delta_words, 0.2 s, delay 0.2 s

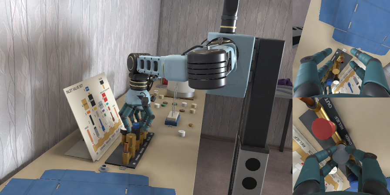R 2 449 1215, 0 100 0, 73 0 -68, 17, tips 18 -18 129, 19 16 130, -19 14 130, -19 -14 130. L -11 348 930, 0 100 1, -95 1 -31, 43, tips 18 30 131, 19 -29 131, -19 -30 131, -19 30 131. Base. Camera 1348, 2 25 97, 100 -7 0

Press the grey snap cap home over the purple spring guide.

R right 1 down 8 tipaway 0 close 15t498526487i506459467m507464475r507537474 L close 1t500500500i500500500m500500500r500500500 B500500500
